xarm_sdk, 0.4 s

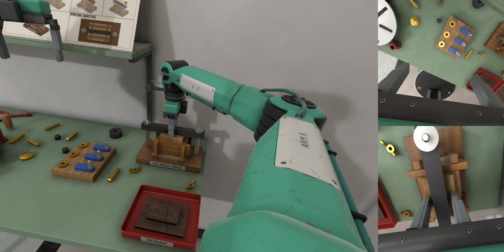R 723 -319 130, 0 -1 -100, 95 -30 0, 36. L 684 46 374, 0 0 -100, 0 -100 0, 110. Camera 119 -240 503, 84 -19 -50, -17 -98 10
right.set_servo_cartesian([722.9, -319.2, 129.7, -179.9, 0.7, 72.5])
right.set_gripper_position(275)
left.set_servo_cartesian([683.5, 46.5, 373.7, -179.9, 0.1, 0.1])
left.set_gripper_position(850)

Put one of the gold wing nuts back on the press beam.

right.set_servo_cartesian([723.2, -318.6, 145.6, -179.8, 0.6, 72.5])
right.set_gripper_position(306)
left.set_servo_cartesian([683.6, 46.3, 373.8, -179.9, 0.2, 0.0])
